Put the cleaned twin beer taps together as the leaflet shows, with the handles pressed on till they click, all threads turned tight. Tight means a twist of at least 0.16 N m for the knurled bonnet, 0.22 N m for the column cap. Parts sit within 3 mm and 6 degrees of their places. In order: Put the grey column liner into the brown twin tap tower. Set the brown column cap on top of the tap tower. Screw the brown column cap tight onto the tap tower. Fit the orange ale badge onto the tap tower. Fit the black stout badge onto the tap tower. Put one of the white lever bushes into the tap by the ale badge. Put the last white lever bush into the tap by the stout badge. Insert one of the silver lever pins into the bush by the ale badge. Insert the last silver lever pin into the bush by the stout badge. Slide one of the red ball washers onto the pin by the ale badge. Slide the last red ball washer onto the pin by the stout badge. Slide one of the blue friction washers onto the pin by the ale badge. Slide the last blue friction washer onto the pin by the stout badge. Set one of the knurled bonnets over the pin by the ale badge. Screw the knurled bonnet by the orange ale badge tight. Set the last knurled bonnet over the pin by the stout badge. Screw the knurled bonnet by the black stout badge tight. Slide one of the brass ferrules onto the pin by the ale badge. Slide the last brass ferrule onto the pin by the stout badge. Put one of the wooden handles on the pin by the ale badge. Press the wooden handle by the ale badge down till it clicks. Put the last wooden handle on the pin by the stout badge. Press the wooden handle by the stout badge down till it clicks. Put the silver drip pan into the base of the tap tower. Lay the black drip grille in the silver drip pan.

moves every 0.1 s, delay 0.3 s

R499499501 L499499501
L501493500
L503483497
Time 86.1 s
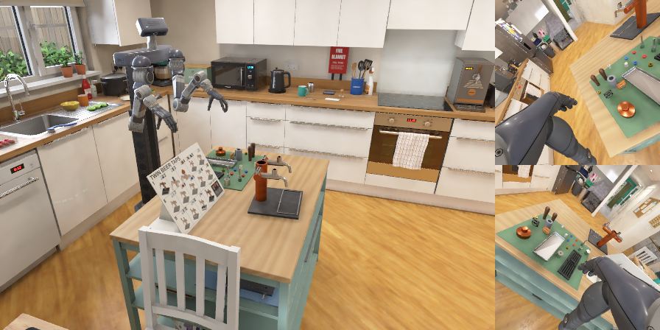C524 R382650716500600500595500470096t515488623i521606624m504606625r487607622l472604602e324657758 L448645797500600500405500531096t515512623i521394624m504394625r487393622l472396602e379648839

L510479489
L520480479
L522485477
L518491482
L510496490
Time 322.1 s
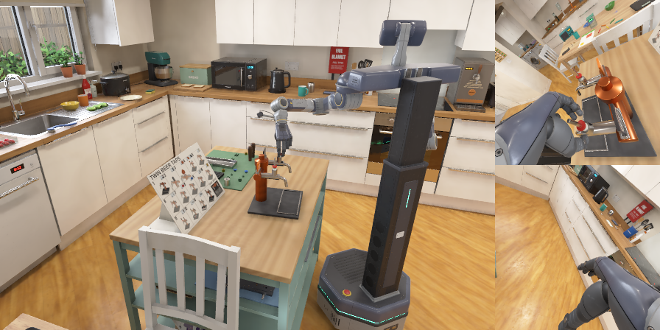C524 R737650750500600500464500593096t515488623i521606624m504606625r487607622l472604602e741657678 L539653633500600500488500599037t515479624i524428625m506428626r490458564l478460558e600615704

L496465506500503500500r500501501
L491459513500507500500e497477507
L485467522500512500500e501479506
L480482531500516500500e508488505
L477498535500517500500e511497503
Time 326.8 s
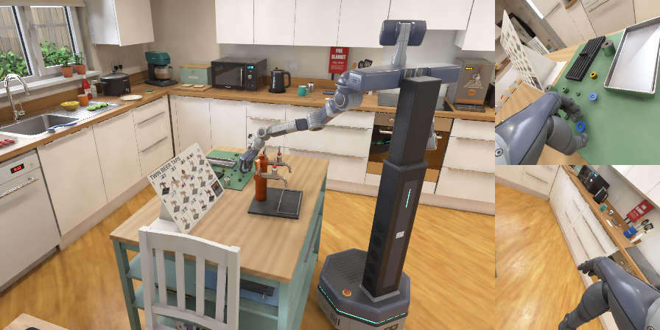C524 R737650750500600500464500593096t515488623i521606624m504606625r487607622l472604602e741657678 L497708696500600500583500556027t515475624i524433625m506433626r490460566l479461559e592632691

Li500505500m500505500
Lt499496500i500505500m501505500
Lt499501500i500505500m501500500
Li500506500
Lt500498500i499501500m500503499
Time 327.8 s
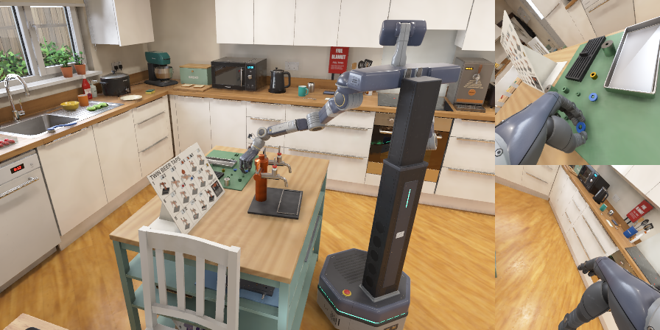C524 R737650750500600500464500593096t515488623i521606624m504606625r487607622l472604602e741657678 L497707696500600500583500556014t515472625i524443626m506442626r490460566l479461559e592632691

L500498499l501499498
L500491499
L501480498t500490497r500500497l500500498
L503469492499499500500i499504498l500500498
L507460482500498499500t500489497l500500498e514486515
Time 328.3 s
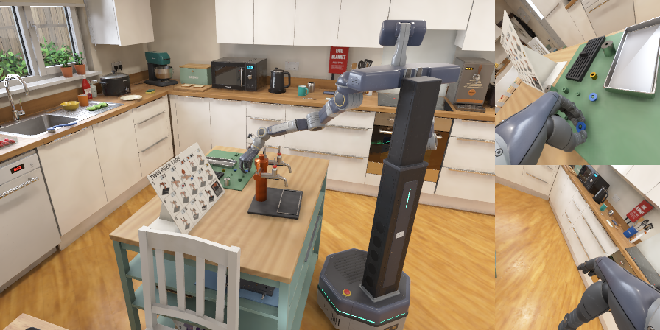C524 R737650750500600500464500593096t515488623i521606624m504606625r487607622l472604602e741657678 L497707696500600500583500556013t515471625i524444626m507442626r490460561l479460555e592631692

L509456473500497499500m499507497r500499498l500499498e516484516
L511459466500496500500t500488497e515487513
L512462463500496500500i499505498m499508496e512489510
L512463462500496500500t501487496r499499499l500499499e508488508
L512463462500495500500e505488507
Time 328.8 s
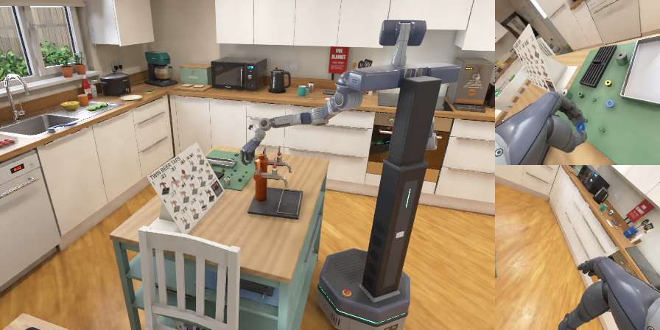C524 R737650750500600500464500593096t515488623i521606624m504606625r487607622l472604602e741657678 L500687688500600500581500559013t514471624i524444625m506442626r490459558l479459552e600625699

L512463461499495500500t501487497r500499499e501487507
L512463461499496500500e497485507
L512463462500496499500
L511462462500496499500r499499499
L511463461500495500500t500489497i499504499m500507497
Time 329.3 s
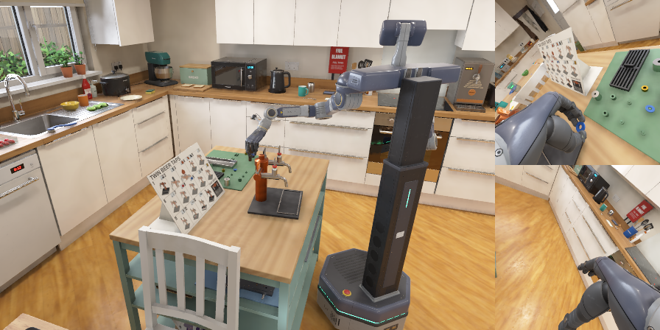C524 R737650750500600500464500593096t515488623i521606624m504606625r487607622l472604602e741657678 L507667667500600500576500565012t514470624i524444625m506443626r490458556l478458551e603617704

L512464461500495500500t501488497
L513465460500496500500t500489497r500499500e484482502
L513468458499496500500t500491498i499503499m500506498e480480500
L513471456499495500500e476481497
L514475454500494500500m500506497
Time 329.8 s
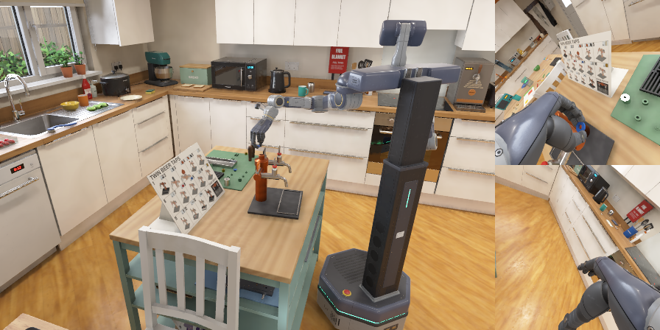C524 R737650750500600500464500593096t515488623i521606624m504606625r487607622l472604602e741657678 L514646646500600500570500571012t514470624i524444625m506443626r489457556l478458551e595608705

L515479452500494500500
L515485450500495500500
L516493449500494500500e467487484
L516498449500494500500
L515501451500495500500t501489497m500507497
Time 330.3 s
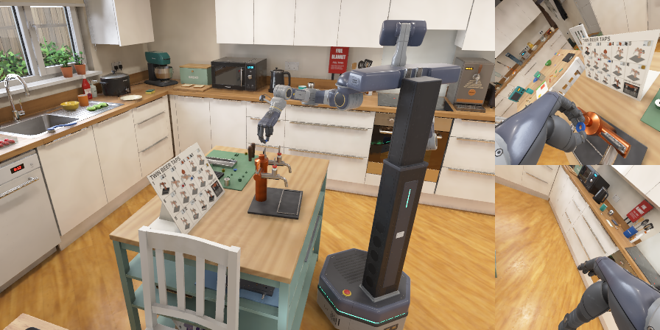C524 R737650750500600500464500593096t515488623i521606624m504606625r487607622l472604602e742657678 L522632621500600500563500578013t513471625i523444625m506442626r490457556l478458551e579599700

L513507461500496500500t501488497i500504499
L508514478500497500500t501487496m500508496
L504513491t501489497m500507497
L501506497t501491498i499503499
hold
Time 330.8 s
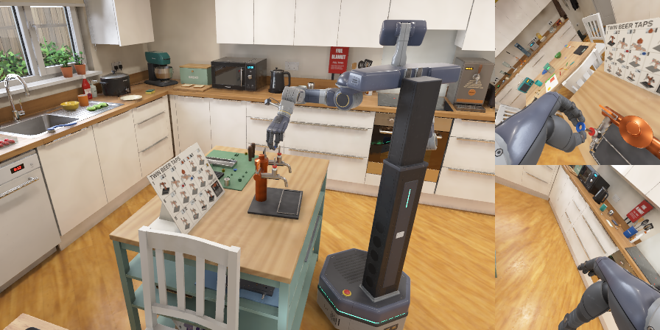C524 R737650749500600500464500593096t515488623i521606624m504606625r487607622l472604602e741657678 L530634596500600501555499584012t514470624i524444626m506442626r490457556l478458551e564597689

hold
hold
hold
L501500499
hold
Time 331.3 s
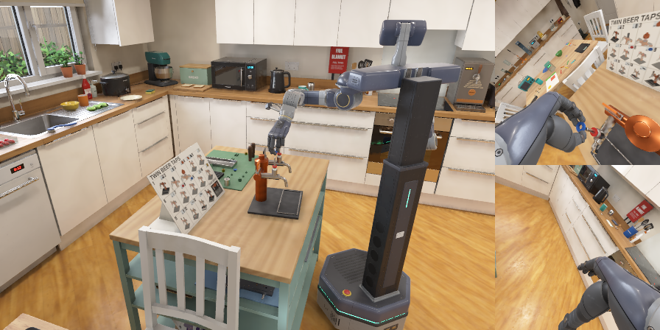C524 R737650750500600500464500593096t515488623i521606624m504606625r487607622l472604602e741657678 L530636596500600500555500584013t514471625i524444626m506443626r490457556l478458551e564598689

hold
L500501500498500497500
L499503500495500494500
L497504501493500491500e508509505
L497504501492500488500
L497504501491500487500
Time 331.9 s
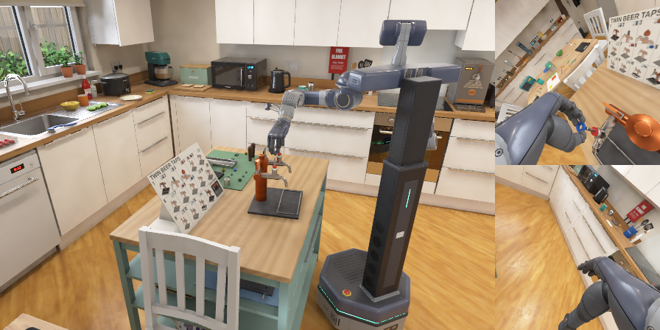C524 R737650750500600500464500593096t515488623i521606624m504606625r487607622l472604602e741657678 L530636596505600497555500584013t514471625i524444626m506443626r490457556l478458551e565601690

L497504501490500487500
L497505501490500487500
L497506501491500487500
L497505501492500487500t502490498
L498505501492500488500
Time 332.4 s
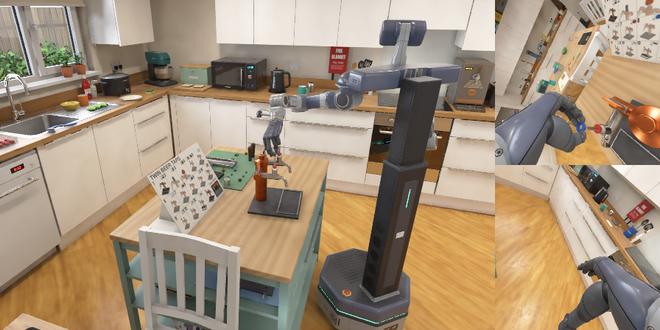C524 R737650750500600500464500593096t515488623i521606624m504606625r487607622l472604602e741657678 L529639596529594480555501584013t514471625i524444626m506443626r490457556l478458551e569609691

L499504500494501491500
L499503500496501494500
L500502500
L501502499
L502502498
